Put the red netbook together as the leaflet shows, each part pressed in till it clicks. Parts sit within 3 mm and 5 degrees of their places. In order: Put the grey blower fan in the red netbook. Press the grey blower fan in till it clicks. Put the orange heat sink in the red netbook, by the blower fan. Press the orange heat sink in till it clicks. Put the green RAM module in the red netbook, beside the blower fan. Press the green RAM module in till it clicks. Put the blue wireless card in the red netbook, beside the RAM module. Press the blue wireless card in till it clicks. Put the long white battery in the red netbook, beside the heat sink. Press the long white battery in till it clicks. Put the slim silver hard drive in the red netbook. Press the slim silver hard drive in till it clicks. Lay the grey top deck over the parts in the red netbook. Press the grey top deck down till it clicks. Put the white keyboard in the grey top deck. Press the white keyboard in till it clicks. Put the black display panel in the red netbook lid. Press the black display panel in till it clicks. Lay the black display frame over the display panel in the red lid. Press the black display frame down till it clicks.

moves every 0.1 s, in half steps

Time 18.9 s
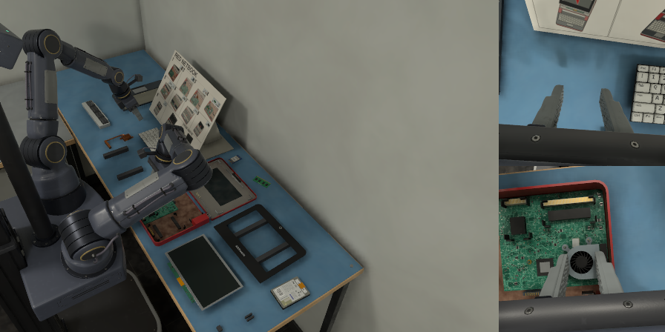C544 R431790510468592478443500582031e474709453 L398785611527595519558500419044e347675555

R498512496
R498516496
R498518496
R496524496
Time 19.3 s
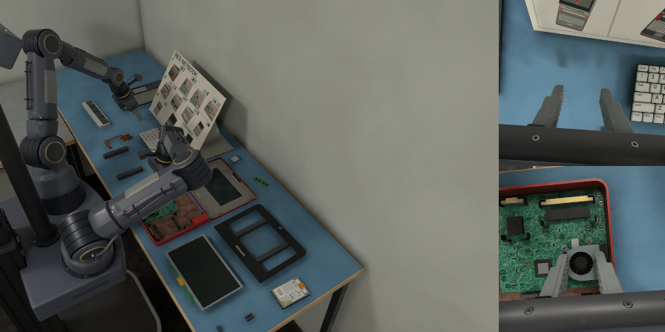C544 R431791510469592478443500582031e474710454 L398784611527595519558500419044e347675555

R496526494
R496528494
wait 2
R498508496 L497484492
R500488496500502500500 L491472481
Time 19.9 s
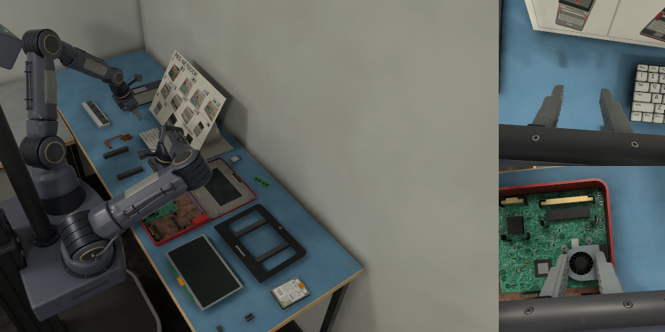C544 R431791510468592478443500582031e474710454 L398784610526595519558500419044e347675554

R504472498502508500500 L479468456500498502500
R508462501502516498540e502484478 L471472434498498502500
R518464501502526498540 L468486423498498502500
R528470506504534496540 L468502423498498502500
